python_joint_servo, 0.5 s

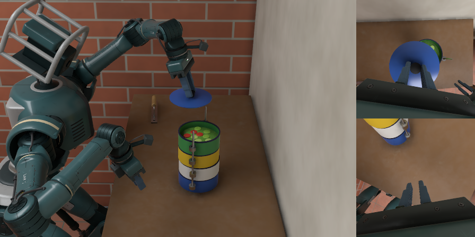R joints 95 81 -73 138 -81 84 23, 344 -247 919, 30 22 -93, 59 -81 0, 18. L joints 126 12 -90 73 -72 95 48, 492 5 1100, 31 -7 -95, -27 -96 -2, 27. Torso joints 246. Base. Camera 490 -1352 1775, -2 87 -50, 100 3 0
right.servo_j([1.666, 1.411, -1.275, 2.407, -1.414, 1.463, 0.399])
right.gripper.move(0.018)
left.servo_j([2.198, 0.207, -1.564, 1.281, -1.264, 1.663, 0.837])
left.gripper.move(0.027)
torso.move(0.246)
base.move(0.000, 0.000, 0.000)

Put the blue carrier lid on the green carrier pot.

right.servo_j([1.665, 1.412, -1.276, 2.407, -1.413, 1.462, 0.398])
left.servo_j([2.144, 0.005, -1.590, 1.043, -1.309, 1.619, 0.790])
left.gripper.move(0.000)
